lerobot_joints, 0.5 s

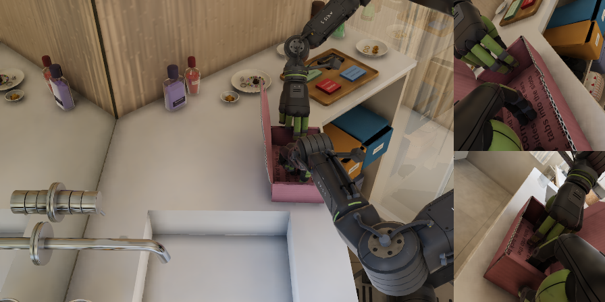R joints 89 44 -122 87 -27 43 84, 446 -140 887, -1 19 -98, -12 98 19, 5, tips 15 38 122, 23 58 124, 6 59 124, -10 43 56, -21 42 51. L joints 61 32 -84 100 69 -47 -14, 433 3 867, 7 0 -100, -21 98 -2, 37, tips 15 -22 124, 24 -74 125, 6 -73 125, -10 -41 63, -21 -40 57. Torso joints 471. Base. Camera 456 831 1715, 13 -72 -68, -98 -18 0
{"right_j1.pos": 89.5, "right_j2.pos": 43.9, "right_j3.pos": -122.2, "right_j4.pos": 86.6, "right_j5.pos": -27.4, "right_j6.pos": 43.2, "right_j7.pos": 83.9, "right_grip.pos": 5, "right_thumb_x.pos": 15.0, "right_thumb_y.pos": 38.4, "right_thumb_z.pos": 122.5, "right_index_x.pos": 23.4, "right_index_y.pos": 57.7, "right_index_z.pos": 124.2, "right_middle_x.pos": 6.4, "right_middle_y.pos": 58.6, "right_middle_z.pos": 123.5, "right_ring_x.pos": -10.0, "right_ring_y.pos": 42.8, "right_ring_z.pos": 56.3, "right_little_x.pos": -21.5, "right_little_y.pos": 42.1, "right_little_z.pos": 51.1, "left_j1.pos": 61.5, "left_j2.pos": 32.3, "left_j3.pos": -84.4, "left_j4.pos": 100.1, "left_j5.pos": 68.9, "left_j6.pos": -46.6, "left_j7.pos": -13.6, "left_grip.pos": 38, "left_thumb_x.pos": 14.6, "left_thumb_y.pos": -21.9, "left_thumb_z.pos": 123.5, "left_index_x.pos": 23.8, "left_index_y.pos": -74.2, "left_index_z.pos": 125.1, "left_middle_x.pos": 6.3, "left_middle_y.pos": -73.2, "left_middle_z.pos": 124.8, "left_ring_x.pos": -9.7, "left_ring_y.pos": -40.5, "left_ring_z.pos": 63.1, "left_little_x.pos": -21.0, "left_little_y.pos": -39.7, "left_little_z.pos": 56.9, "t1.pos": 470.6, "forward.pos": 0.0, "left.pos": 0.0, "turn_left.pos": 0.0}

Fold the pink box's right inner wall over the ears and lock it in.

{"right_j1.pos": 89.7, "right_j2.pos": 41.9, "right_j3.pos": -124.8, "right_j4.pos": 86.2, "right_j5.pos": -30.1, "right_j6.pos": 40.7, "right_j7.pos": 85.9, "right_grip.pos": 0, "right_thumb_x.pos": 16.2, "right_thumb_y.pos": 41.8, "right_thumb_z.pos": 121.1, "right_index_x.pos": 22.4, "right_index_y.pos": 57.3, "right_index_z.pos": 123.5, "right_middle_x.pos": 6.3, "right_middle_y.pos": 57.5, "right_middle_z.pos": 122.5, "right_ring_x.pos": -10.1, "right_ring_y.pos": 43.0, "right_ring_z.pos": 56.9, "right_little_x.pos": -21.1, "right_little_y.pos": 42.1, "right_little_z.pos": 51.0, "left_j1.pos": 60.6, "left_j2.pos": 32.0, "left_j3.pos": -85.2, "left_j4.pos": 98.6, "left_j5.pos": 68.4, "left_j6.pos": -46.3, "left_j7.pos": -14.3, "left_grip.pos": 40, "left_thumb_x.pos": 14.7, "left_thumb_y.pos": -20.2, "left_thumb_z.pos": 124.5, "left_index_x.pos": 24.0, "left_index_y.pos": -74.1, "left_index_z.pos": 125.9, "left_middle_x.pos": 6.3, "left_middle_y.pos": -74.2, "left_middle_z.pos": 124.8, "left_ring_x.pos": -9.7, "left_ring_y.pos": -40.5, "left_ring_z.pos": 64.1, "left_little_x.pos": -21.2, "left_little_y.pos": -39.1, "left_little_z.pos": 58.2, "t1.pos": 469.7, "forward.pos": 0.0, "left.pos": 0.0, "turn_left.pos": 0.0}
